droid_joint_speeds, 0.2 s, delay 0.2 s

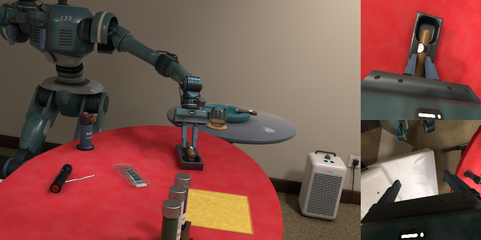R joints 112 13 -84 101 -66 96 -90, 352 15 297, 0 0 -100, 0 100 0, 110. L joints 32 68 -23 55 -107 63 -9, 481 677 43, 41 11 -90, 29 -96 1, 23. Torso joints 320. Camera 1732 812 482, -95 -13 -27, -16 98 10

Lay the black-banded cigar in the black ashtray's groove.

[0.00, 0.00, 0.00, 0.00, 0.00, 0.00, 0.00, 0.00, 0.00, 0.02, 0.00, 0.03, 0.00, 0.02, 0.02, 0.64, 0.000]
